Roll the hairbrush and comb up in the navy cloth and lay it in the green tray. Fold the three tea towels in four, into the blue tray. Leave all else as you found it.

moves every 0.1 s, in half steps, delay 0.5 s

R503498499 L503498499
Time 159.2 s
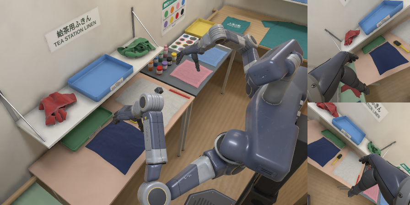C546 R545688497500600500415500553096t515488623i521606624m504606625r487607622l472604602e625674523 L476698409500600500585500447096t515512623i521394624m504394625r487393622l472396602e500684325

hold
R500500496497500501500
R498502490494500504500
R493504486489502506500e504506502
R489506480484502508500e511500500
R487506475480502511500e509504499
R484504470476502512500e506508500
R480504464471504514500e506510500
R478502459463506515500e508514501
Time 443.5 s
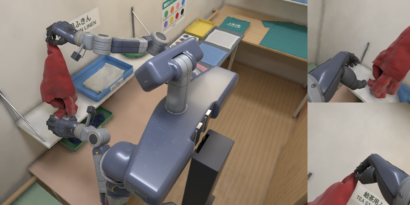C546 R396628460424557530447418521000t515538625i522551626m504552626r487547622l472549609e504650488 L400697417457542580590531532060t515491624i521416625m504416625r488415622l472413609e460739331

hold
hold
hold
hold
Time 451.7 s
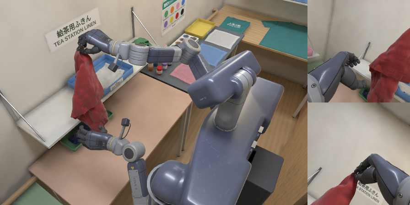C546 R431628445424557531447418521000t515538625i522551626m504552626r487547622l472549609e539650473 L435697402457543580590531531060t515491624i521416625m504416625r488415622l472413609e494739315

hold
hold
hold
hold
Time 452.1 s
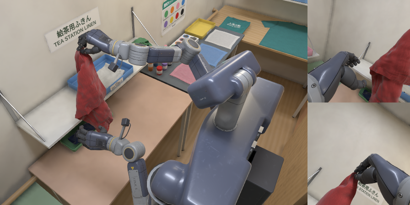C546 R431628445424557531447418521000t515538625i522551626m504552626r487547622l472549609e539650473 L435697402457543580590531531060t515491624i521416625m504416625r488415622l472413609e494739315

hold
hold
hold
hold
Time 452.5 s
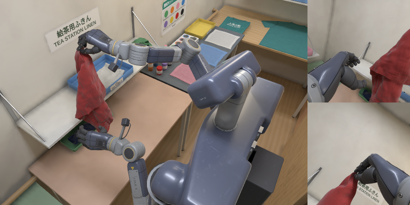C546 R431628445424557531447418521000t515538625i522551626m504552626r487547622l472549609e539650473 L435697402457543580590531531060t515491624i521416625m504416625r488415622l472413609e494739315

hold
hold
hold
hold
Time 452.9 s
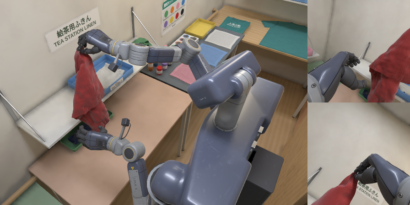C546 R431628445424557531447418521000t515538625i522551626m504552626r487547622l472549609e539650473 L435697402457543580590531531060t515491624i521416625m504416625r488415622l472413609e494739315

hold
hold
hold
hold
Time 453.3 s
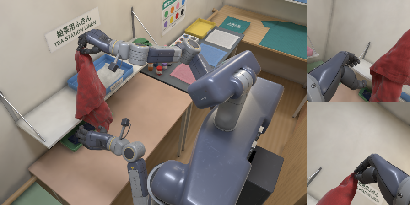C546 R431628445424557531447418521000t515538625i522551626m504552626r487547622l472549609e539650473 L435697402457543580590531531060t515491624i521416625m504416625r488415622l472413609e494739315

hold
hold
hold
R503500499496502500500 L503500497
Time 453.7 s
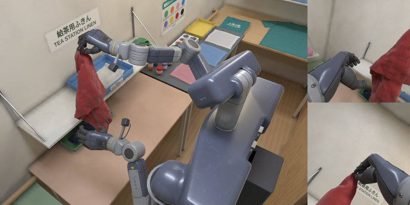C546 R431628445424557531447418521000t515538625i522551626m504552626r487547622l472549609e539650473 L435697402457543580590531531060t515491624i521416625m504416625r488415622l472413609e494739315

R504502500491504501500 L505502498
R506504500488504504500 L507504499
R509506499483506504500 L510504498503500499500
R509506499481506503500 L510504498
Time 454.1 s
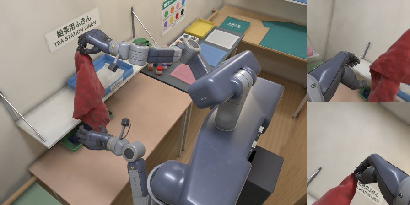C546 R431628445424557531447418521000t515538625i522551626m504552626r487547622l472549609e539650473 L435697402457543580590531531060t515491624i521416625m504416625r488415622l472413609e494739315

R508506501483506504500 L508506497
R508506501483508504500 L507506499
R508506501481508503500 L509504499502500501500
R508506501482506501500e494504498 L508506497
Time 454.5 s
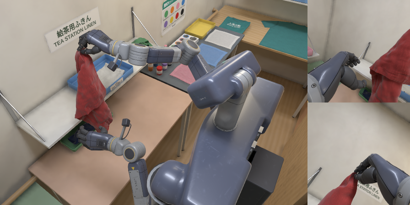C546 R431629445424559528449420531000t515538625i522551626m504552626r487547622l472549609e537652472 L435698402458542580590530532060t515491624i521416625m504416625r488415622l472413609e496740315

R508506501482506501500e494504498 L508506497
R510506502481506503500e494508498 L510504498503500499500
R508508501481508503500 L508504497
R508508501481508503500 L507506499
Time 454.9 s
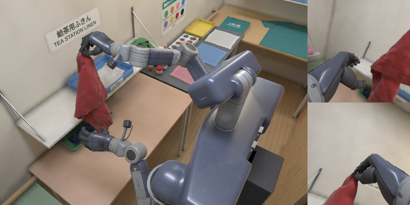C546 R433631446424560524453423543000t515538625i522551626m504552626r487547622l472549609e535654472 L437699402457542580590530532060t515491624i521416625m504416625r488415622l472413609e500741315

R508506501483506504500 L507506499
R508506501483506504500 L508506497502500501500
R508506501481506503500 L508506497
R509506499481506503500 L510504498
